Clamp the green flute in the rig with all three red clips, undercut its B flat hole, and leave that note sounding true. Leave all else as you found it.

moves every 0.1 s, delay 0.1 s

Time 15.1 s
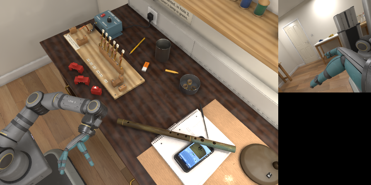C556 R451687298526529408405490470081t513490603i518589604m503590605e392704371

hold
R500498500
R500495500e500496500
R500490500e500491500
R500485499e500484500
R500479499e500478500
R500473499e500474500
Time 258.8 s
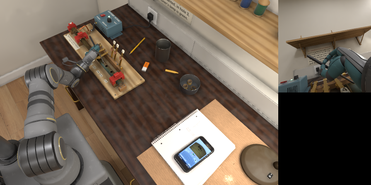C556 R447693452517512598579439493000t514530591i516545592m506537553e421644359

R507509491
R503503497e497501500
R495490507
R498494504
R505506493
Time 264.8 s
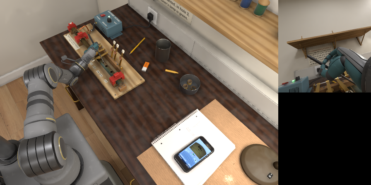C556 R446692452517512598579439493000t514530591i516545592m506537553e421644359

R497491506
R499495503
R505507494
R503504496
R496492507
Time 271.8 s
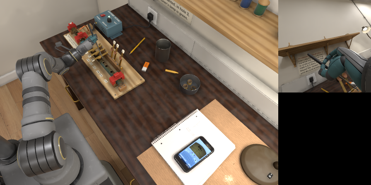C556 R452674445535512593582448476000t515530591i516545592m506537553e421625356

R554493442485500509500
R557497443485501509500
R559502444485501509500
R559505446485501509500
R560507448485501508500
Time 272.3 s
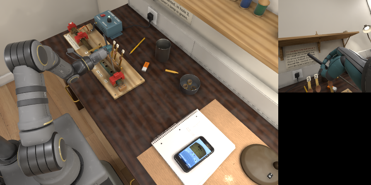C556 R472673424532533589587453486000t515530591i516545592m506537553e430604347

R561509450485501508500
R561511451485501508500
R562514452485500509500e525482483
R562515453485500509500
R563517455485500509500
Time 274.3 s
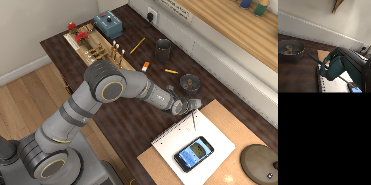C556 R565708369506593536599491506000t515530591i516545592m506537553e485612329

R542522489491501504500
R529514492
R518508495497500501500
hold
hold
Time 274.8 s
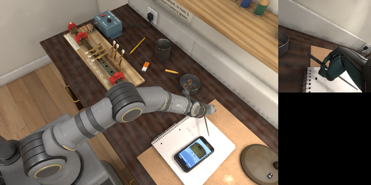C556 R577714366502596528600496506000t515530591i516545592m506537553e494622323

hold
hold
R500500500
hold
hold
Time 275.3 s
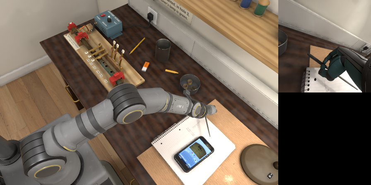C556 R577715366503596528600495507000t515530591i516545592m506537553e495622322

hold
R499500500
hold
hold
hold
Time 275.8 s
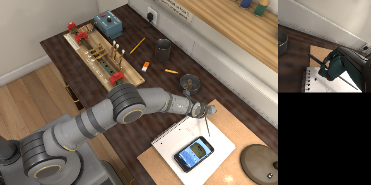C556 R577715366503596528600495506000t515530591i516545592m506537553e494622323

R499510500500500501500
R499519500500501501500
R499523500
R500519500
R500512500
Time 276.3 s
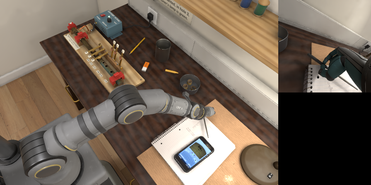C556 R576720366502596528600496506000t515530591i516545592m506537553e495626324

hold
hold
Rt501514492i504484487
hold
hold
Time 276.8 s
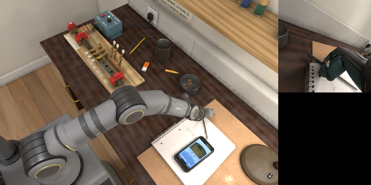C556 R576722366502596528600496506000t515530591i516544592m506537553e495627324

Rt500508496i502491494
R500499500t500501500i500499500
Rt500499500i500501500
R500497500t500498500i500502500
R500490500t500497500i500502500
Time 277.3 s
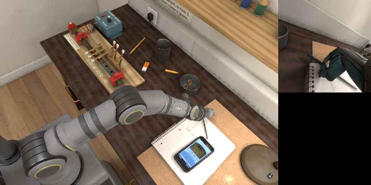C556 R576721366502596528600496506001t515528591i516546592m506537553e495627324

R498481500t500497500i499503500
R491469498502500497500t500492500i499510500m500499504
R480461496505499494500t499488500i498515499m500499506
R465456494508499490500t498484500i498517499m500499507e457451528
R453454491511500486500t498484506i498518503m500500505e445451535
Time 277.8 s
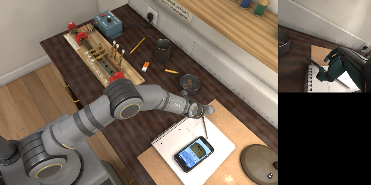C556 R572711366506595531599492506020t514516591i514561592m506536558e490617327

R445453489513500484500t499485508i499515506m500500504e439455535
R443453487514501482500t500492505e442460524
R448458486513501482500i500504503e450467514
R455465488511501485500
R469477491507501489500
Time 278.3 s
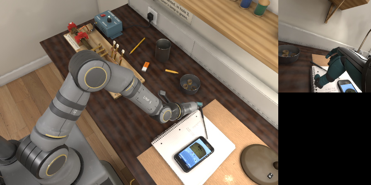C556 R552694362526584547595469502040t513503598i513576598m506536562e469602336

R482487495
hold
hold
hold
hold
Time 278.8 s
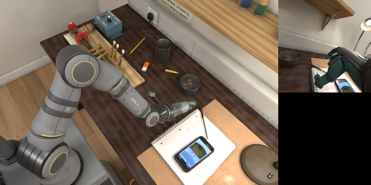C556 R549692361530582548594465501040t513503598i513576598m506536562e466599336

hold
hold
hold
hold
hold
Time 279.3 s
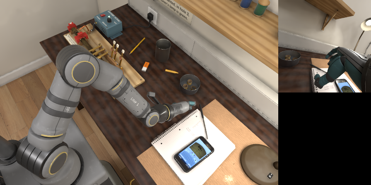C556 R549692361530582548594465501040t513503598i513576598m506536562e466599336

hold
hold
hold
hold
hold
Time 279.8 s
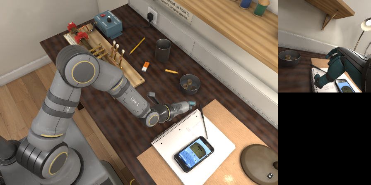C556 R549692361530582548594465501040t513503598i513576598m506536562e466599336

hold
hold
hold
hold
hold
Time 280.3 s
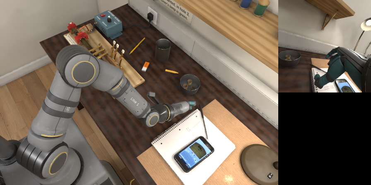C556 R549692361530582548594465501040t513503598i513576598m506536562e466599336

done
